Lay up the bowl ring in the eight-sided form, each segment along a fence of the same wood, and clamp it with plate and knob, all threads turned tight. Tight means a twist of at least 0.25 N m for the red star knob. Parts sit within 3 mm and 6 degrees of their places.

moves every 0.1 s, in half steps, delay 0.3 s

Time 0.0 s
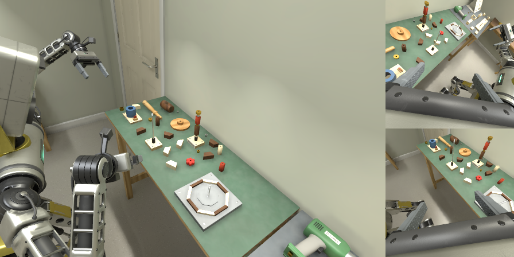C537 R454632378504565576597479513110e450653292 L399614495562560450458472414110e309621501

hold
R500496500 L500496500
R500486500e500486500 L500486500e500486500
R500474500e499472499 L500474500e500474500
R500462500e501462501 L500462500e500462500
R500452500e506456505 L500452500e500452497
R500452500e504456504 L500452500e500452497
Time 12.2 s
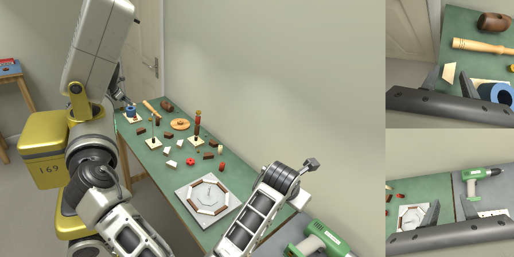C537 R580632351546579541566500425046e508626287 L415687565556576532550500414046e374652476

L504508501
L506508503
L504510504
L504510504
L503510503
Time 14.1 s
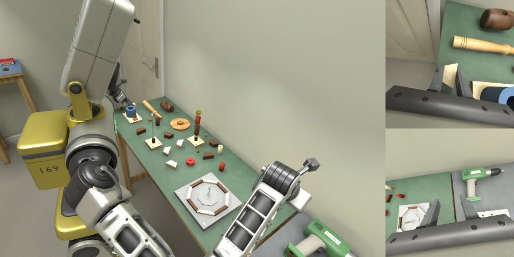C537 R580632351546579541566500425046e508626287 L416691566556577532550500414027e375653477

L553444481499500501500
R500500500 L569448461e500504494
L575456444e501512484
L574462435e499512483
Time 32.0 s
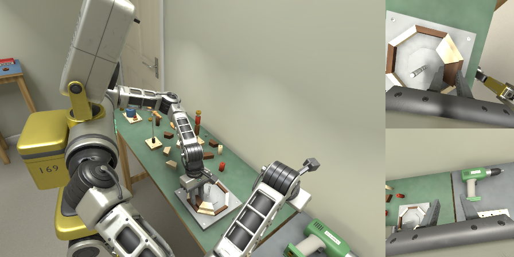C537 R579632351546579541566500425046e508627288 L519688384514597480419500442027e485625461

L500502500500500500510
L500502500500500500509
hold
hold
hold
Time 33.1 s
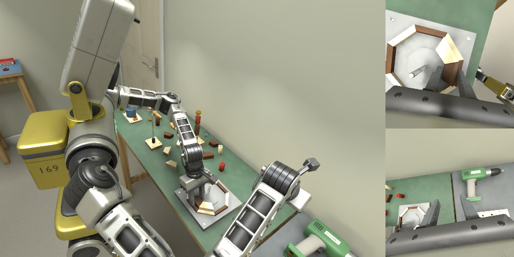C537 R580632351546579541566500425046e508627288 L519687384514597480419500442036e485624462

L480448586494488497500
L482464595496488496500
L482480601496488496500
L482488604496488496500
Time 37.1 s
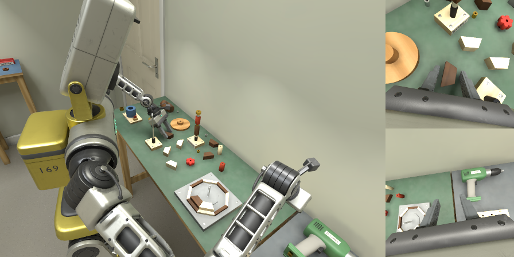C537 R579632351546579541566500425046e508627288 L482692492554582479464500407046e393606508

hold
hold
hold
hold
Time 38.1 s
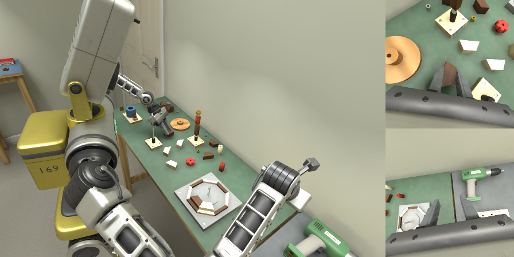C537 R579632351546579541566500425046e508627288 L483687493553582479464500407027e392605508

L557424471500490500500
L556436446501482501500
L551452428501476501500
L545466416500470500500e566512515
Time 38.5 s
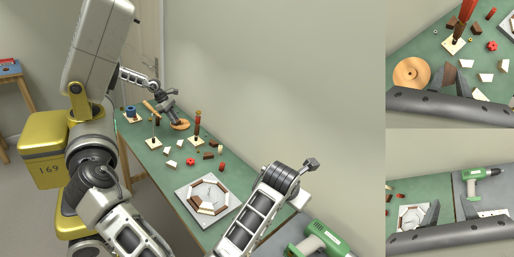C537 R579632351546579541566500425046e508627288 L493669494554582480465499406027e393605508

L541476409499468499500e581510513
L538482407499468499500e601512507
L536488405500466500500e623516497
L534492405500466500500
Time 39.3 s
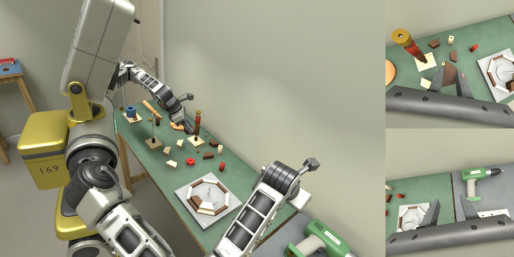C537 R579632351546579541566500425046e508627288 L512657456557582505508501400027e431611510

L510540408500468500500e610534406
L504552411500468500500e594528402
L504558414500468500500e584508398
L510554416499470499500e574488394
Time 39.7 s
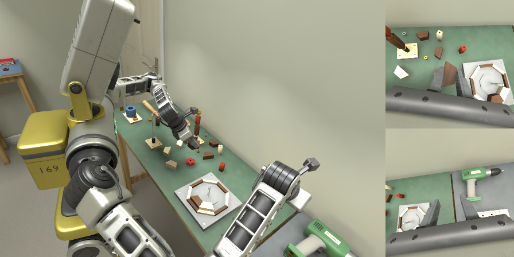C537 R580632351546579541566500425046e508627288 L517661435554582519533500405027e461617496

L519550419499476499500e562478396
L523544426500484500500e545486405
L522530441499492501500e526500428
L517520458
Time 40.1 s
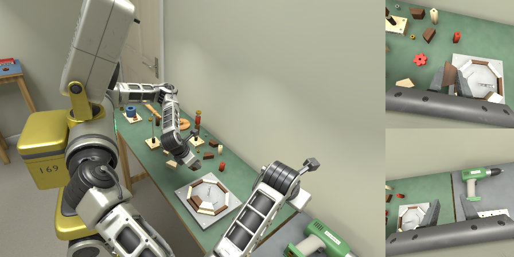C537 R579632351546579541566500425046e508627288 L519673416549582531554500416027e481620473

L508510480499500499500
L501502493
hold
hold
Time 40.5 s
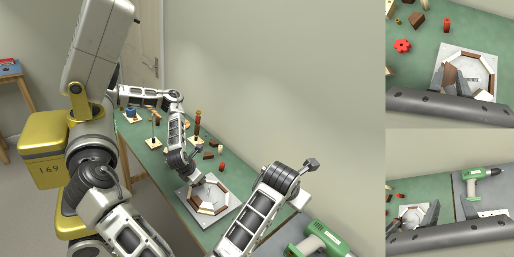C537 R579632351546579541566500425046e508627288 L523680405546582534559500419027e488619456

L501514501499502501500
L504526501
L503528503
L500522500500502500500
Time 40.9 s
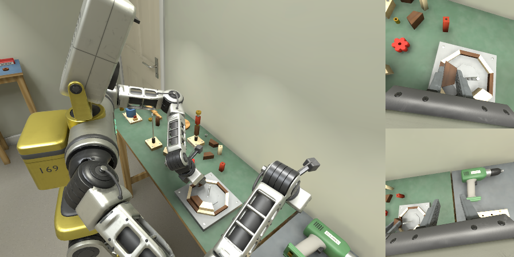C537 R579632351546579541566500425046e508627288 L523680404547582534559500419027e488619456

L500514500
L499512501
L499510501
L499508501
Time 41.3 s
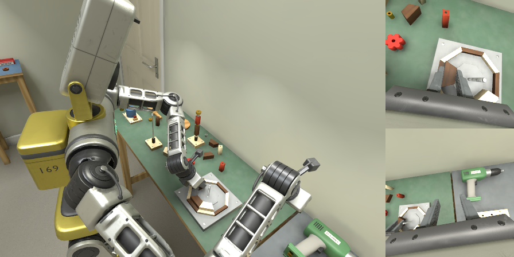C537 R579632351546579541566500425046e508627288 L524685405547582533558500418027e487622456

hold
hold
L500502500501500501510
L500502500501500501509
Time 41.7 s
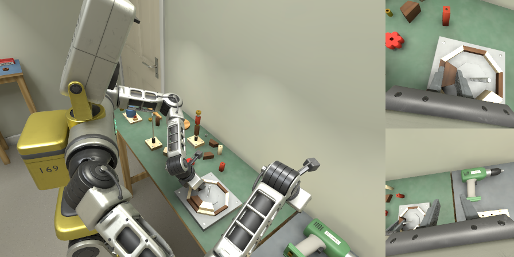C537 R579632351546579541566500425046e508627288 L523687405547582533558500418027e487623456

hold
hold
hold
hold
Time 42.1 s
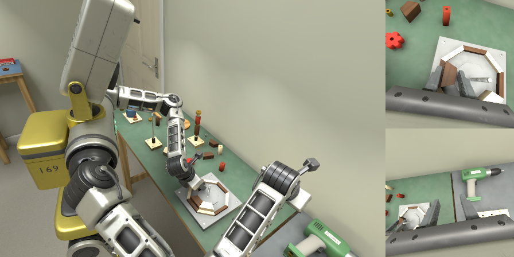C537 R579632351546579541566500425046e508627288 L523688405546582534558501418036e487623455

L500480500
L500460503497498500500
L501458523497484503500
L501464542496470504510
L505476554496464504500
L508486559495464506500
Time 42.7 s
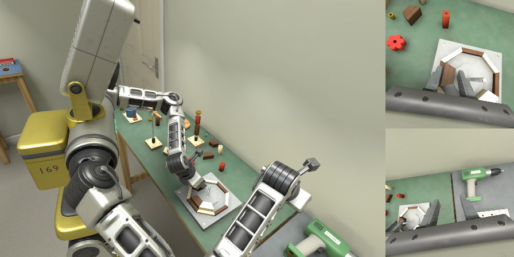C537 R579632351546579541566500425046e508627288 L523683405546582533558500419036e487621457

L509494561495464506500
L512500560496464504500
L513502559494464503500
L513502559494466503500
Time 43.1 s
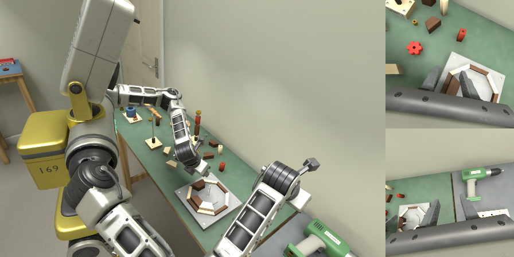C537 R579632351546579541566500425046e508627288 L524677416534585540576500436046e485620463

L513502559493466502500
L515502558493464502500
L516502556493464502500
L516502556493464502500
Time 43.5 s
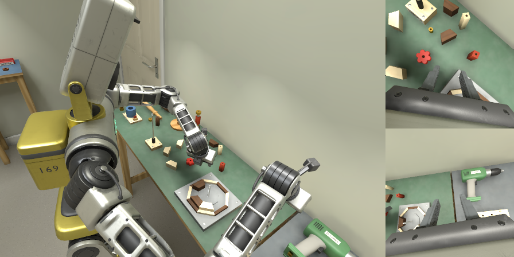C537 R579632351546579541566500425046e508627288 L527677429520588544591500459046e483620469

L516500556493464502500
L516498556493466502500
L517498557493466499500
L519496556493464499500
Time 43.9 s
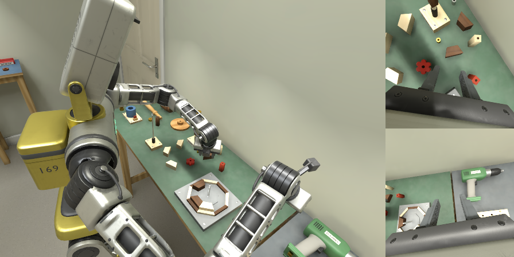C537 R579632351546579541566500425046e508627288 L530678442506591542599500486046e480621474

L519496553493464499500
L520496552494466497500
L520498555494466497500
L520500555493464496500
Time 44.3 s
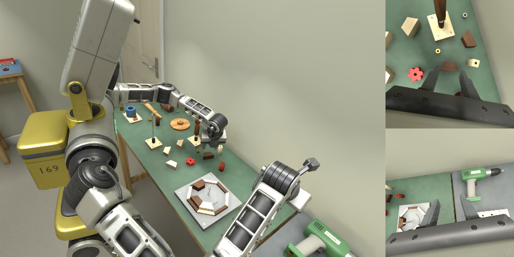C537 R579632351546579541566500425046e508627288 L534677455495593537599500513046e478621477

L519508553493464496500
L516516550494466497500
L513528545496466496500
L508536541494466495500
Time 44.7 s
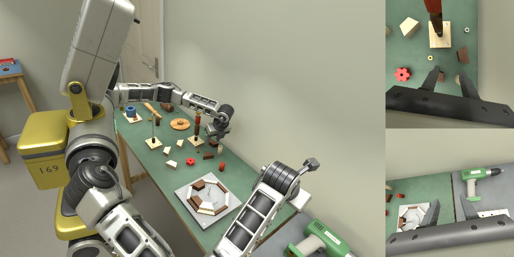C537 R579632351546579541566500425046e508627288 L538677467488595529592500540046e478620477

L504540531494468495500
L502540521497474497500
L502524510500486497500
L501506501
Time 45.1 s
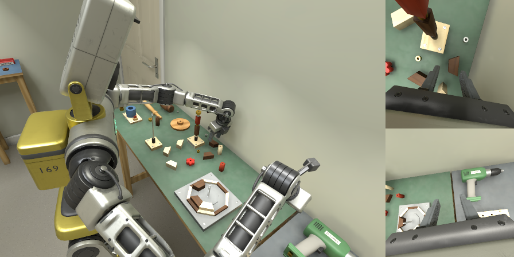C537 R579632351546579541566500425046e508627288 L541683477483596520578500563046e479622475

hold
L500500500500500500500
hold
hold
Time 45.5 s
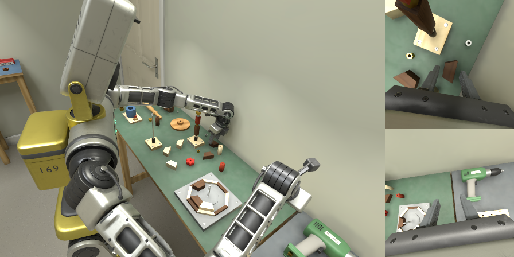C537 R580632351546579541566500425046e508627288 L541688480483597517569499572046e479624473

L500500500
L500504500
L500510500
L500512500
L500512500
L500512500
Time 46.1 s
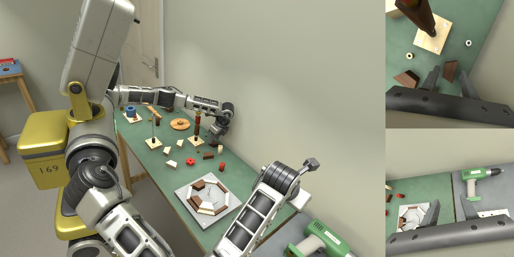C537 R579632351546579541566500425046e508627288 L541688480483597517569499572046e479624473

L500512500499500501500
L500510500
hold
L500502500
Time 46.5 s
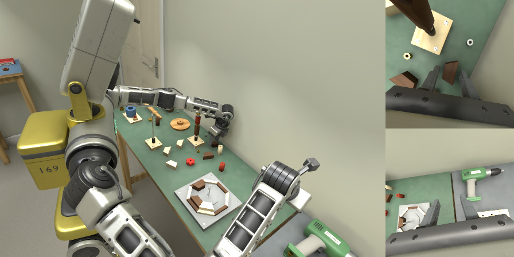C537 R579632351546579541566500425046e508627288 L541691480483597517569499572046e480625472

L500500500500500500469
hold
hold
hold
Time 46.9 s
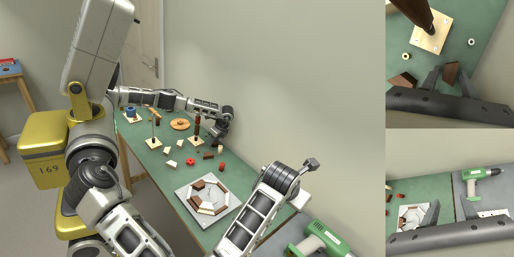C537 R579632351546579541566500425046e508627288 L541693480482597516569500572046e480626471

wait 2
L500484500
L501466499500502500500
L503446491500514500500
L506434481500528500500
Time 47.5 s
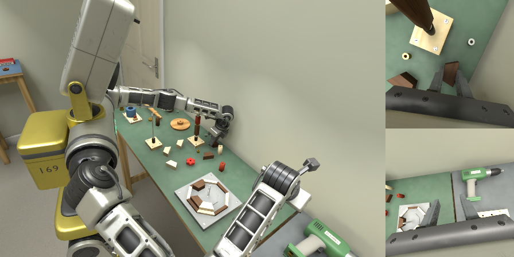C537 R579632351546579541566500425046e508627288 L541693480482597516569500572027e480626471

L507428469500534500500
L506434456500536500500
L505446442500536500500
L505458433500536500500
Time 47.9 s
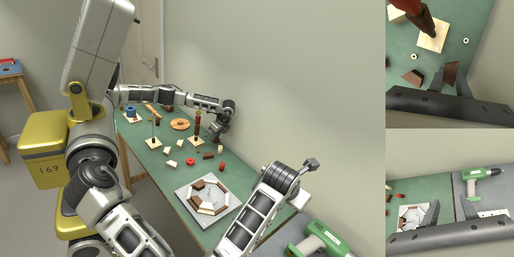C537 R579632351546579541566500425046e508627288 L542682478485597518577500564027e479621475

L502476425500536500500
L499492419500536500500
L499506419500536503500
L497514421499536501500
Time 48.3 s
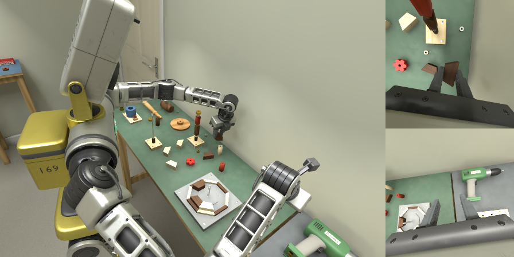C537 R579632351546579541566500425046e508627288 L544669466491597522592499540027e480616476

L496516419500536500500
L496516419500536500500
L499516419500536500500
L499514419499536499500
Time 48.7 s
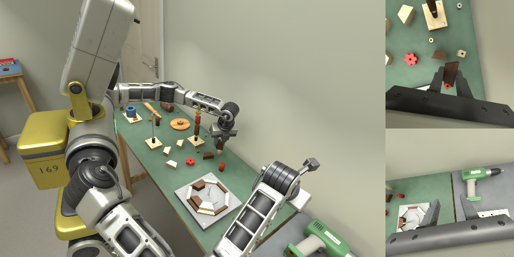C537 R580632351546579541566500425046e508627288 L543669448497597524599500513027e482617471

L496512419499536499500
L497510418500536500500
L499506417500536500500
L499504417500536500500
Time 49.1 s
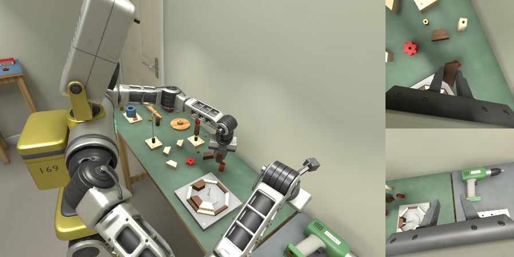C537 R580632351546579541566500425046e508627288 L543673430504597524599500485027e485619463

L499502419500536500500
L500500418499536499500
L499498417499536499500
L496500417500536500500
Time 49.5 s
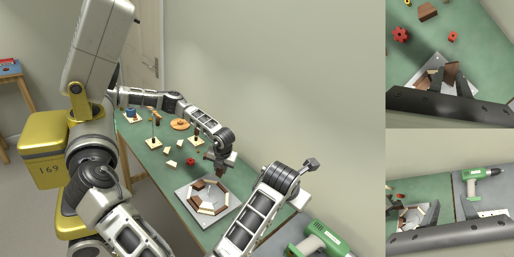C537 R579632351546579541566500425046e508627288 L542674411510597522591500458027e488619453

L495508421500534500500
L490516425500534500500
L487526449500528500500
L486530474499522499500
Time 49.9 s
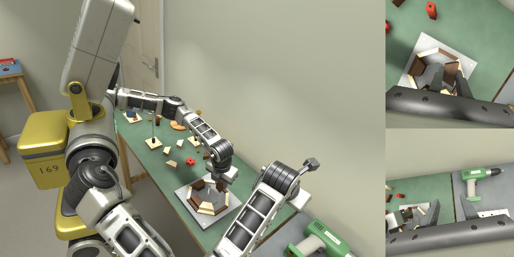C537 R579632351546579541566500425046e508627288 L542674393516597518576500435027e490618441

L491520492
L497506500
hold
hold
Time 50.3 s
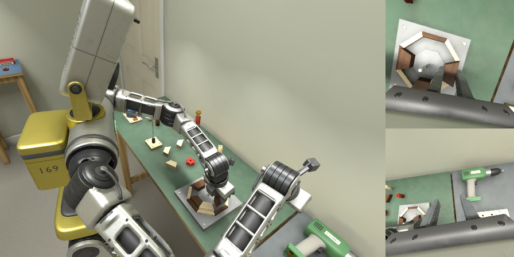C537 R579632351546579541566500425046e508627288 L539680381520597514560500420027e490621434

L500500500
L500504500501500501500
L500508500
L500510500
L500510500
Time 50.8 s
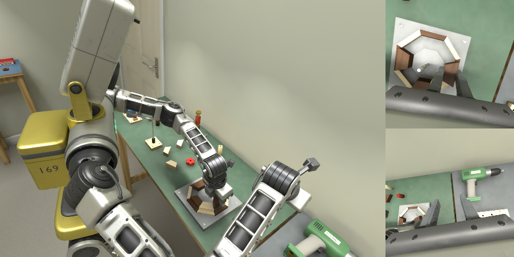C537 R579632351546579541566500425046e508627288 L539681381520597514559499419027e490621435

L500510500
L500512500
L499512501
L497510503
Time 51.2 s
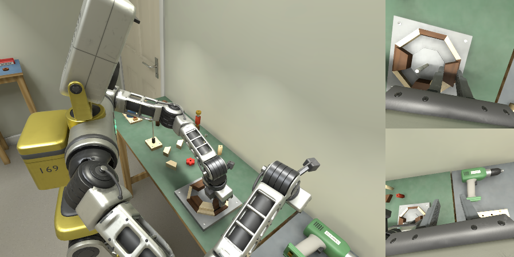C537 R579632351546579541566500425046e508627288 L539683381520597514559500419027e489622434

L499510504
L499510501
L500510500
L501508499
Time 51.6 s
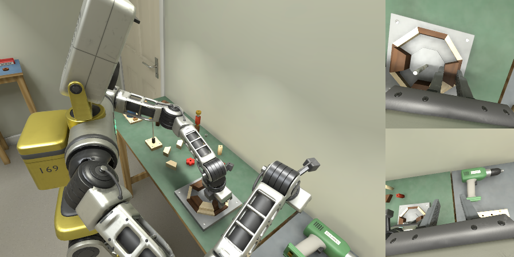C537 R579632351546579541566500425046e508627288 L539685382520597514559500419027e489623434

L501508499
L500508500
L500506500
L500502500
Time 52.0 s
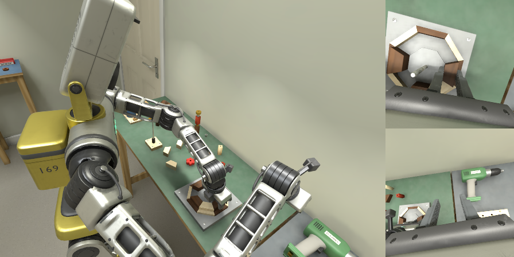C537 R579632351546579541566500425046e508627288 L539687382520597514559500419027e489624434

hold
hold
L500500500500500500510
L500500500500500500509
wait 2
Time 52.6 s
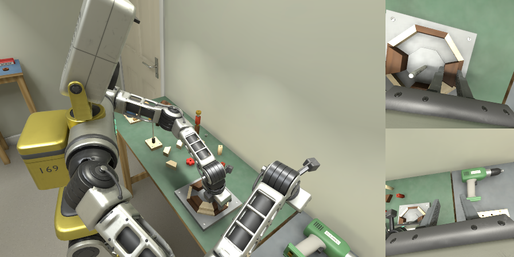C537 R579632351546579541566500425046e508627288 L539688382520597514559500419027e489625433

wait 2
L500482500
L501458501
L509434508501502499500
L516416518503502497522
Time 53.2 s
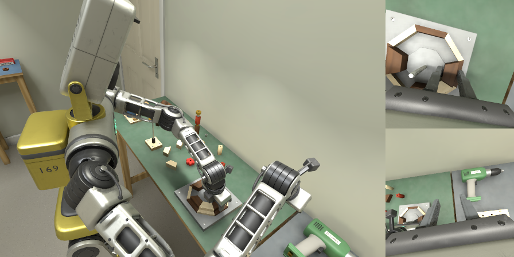C537 R579632351546579541566500425046e508627288 L539688382520597514559500419036e489625433

L518404528504502496500
L515400536504502496500
L510402545504502496500
R496502504 L503408552503502494500
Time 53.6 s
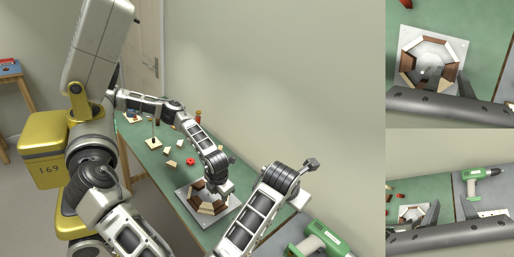C537 R579632351546579541566500425046e508627288 L541674384521597515558500419047e490618436

R477512525500496500500 L496416562503502494500
R458526548500490500500 L488424574505502494500
R444534566499488501500 L477438583505502494500
R435538573499488501500 L468454590504502496500e470460590
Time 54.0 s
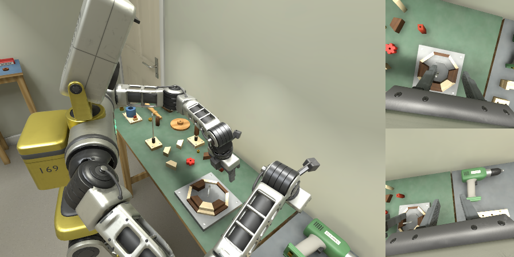C537 R579632351546579541566500425046e508627288 L543653393525595517557500418058e491606445

R432538576500486500500 L459472593504502496500e462464593
R432538576500486500500 L454486594504502496500e454488596
R433538574500486503500 L452496595504502496500
R432538576500486503500 L452500598504502496500
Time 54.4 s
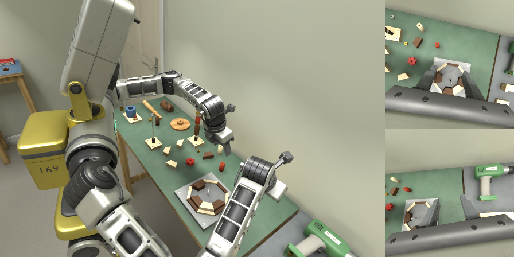C537 R567639364542579544572500431046e507631289 L538639411530593520555500417058e487598463

R430538574499488501500 L452504598504502496500
R432538573499488501500 L455504598504502496500
R433536574500486500500 L458504598504502496500
R433536574500486500500 L459504599504502496500
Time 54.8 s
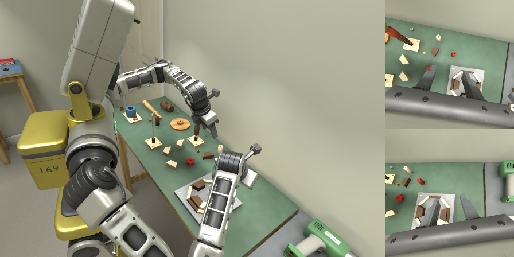C537 R552648381537580548579500439046e508637295 L527637432534591522554500416058e475597483

R430536574499486501500 L461504600504502496500
R432538576499486501500 L464504600503502494500
R432536576500486500500 L465506602503502494500
R433536574500488500500 L467508603504502496500
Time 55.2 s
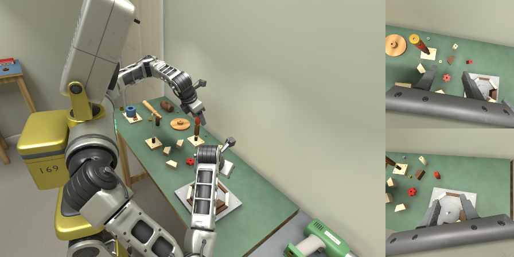C537 R537656397532580551585500447046e510644305 L518637454539589524552500415058e456599500

R433536574499488501500 L471506604504502496500
R435536576499486501500 L474506604503502494500
R435536576500486500500 L474510604504500493500
R433536574500486500500 L475516603504500493500
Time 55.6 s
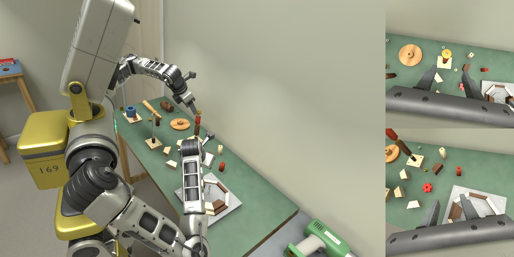C537 R522664414526580553590500456046e510651320 L510639477543587525550500414058e433603510

R433536574499486501500 L478524603503502494500
R435538576499488501500 L479532601504502496500
R435538576500488500500 L482546593504502496500
R435538573500486500500 L486558583504502493500
